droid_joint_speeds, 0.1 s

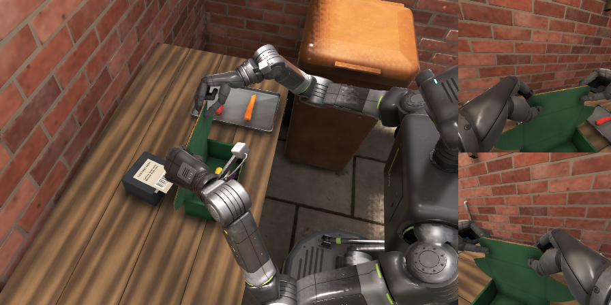R joints 70 28 -31 101 53 -65 54, 624 -66 251, 24 70 -67, 94 1 34, 0, tips 15 37 124, 24 52 125, 5 49 125, -10 41 58, -22 41 53. L joints 63 17 -15 101 46 -75 43, 623 79 253, 25 -71 -66, -94 0 -34, 0, tips 16 -38 124, 24 -52 126, 6 -50 123, -10 -40 58, -22 -41 52. Torso joints 189. Base. Camera 416 543 935, 13 -58 -80, -97 -25 3

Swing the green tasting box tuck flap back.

[-0.31, 0.08, 0.05, 0.32, -0.31, 0.41, -0.08, 1.00, 0.000, 0.000, 0.000, 0.000, 0.000, 0.000, 0.000, 0.000, 0.000, 0.000, 0.000, 0.000, -0.004, 0.008, -0.017, -0.35, 0.02, 0.08, 0.35, -0.15, 0.40, -0.24, 1.00, 0.000, 0.000, 0.000, 0.000, 0.000, 0.000, 0.000, 0.000, 0.000, 0.001, -0.008, -0.010, 0.000, 0.000, 0.000, 0.000, 0.000, 0.000, 0.00]
